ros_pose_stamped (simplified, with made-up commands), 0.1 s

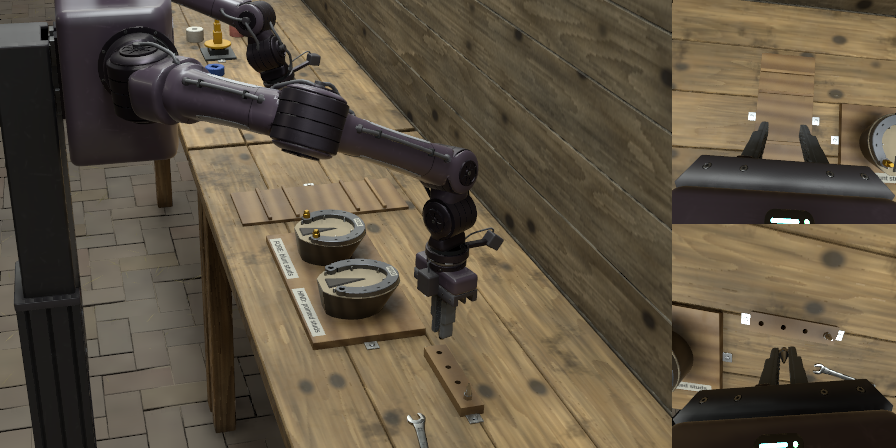R 522 -370 104, 0 0 -100, 27 -96 1, 12. L 458 347 170, 43 0 -90, 0 -100 1, 44. Camera -25 -1727 1029, 23 86 -45, 97 -25 2
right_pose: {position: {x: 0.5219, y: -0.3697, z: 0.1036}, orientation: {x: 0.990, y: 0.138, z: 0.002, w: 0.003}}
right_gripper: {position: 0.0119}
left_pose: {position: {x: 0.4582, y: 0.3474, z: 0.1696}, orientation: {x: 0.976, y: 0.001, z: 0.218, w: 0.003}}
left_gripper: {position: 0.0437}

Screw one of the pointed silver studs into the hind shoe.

right_pose: {position: {x: 0.5071, y: -0.3353, z: 0.1226}, orientation: {x: 0.977, y: 0.213, z: -0.001, w: 0.001}}
right_gripper: {position: 0.0000}
left_pose: {position: {x: 0.4586, y: 0.3476, z: 0.1694}, orientation: {x: 0.976, y: 0.001, z: 0.218, w: 0.003}}
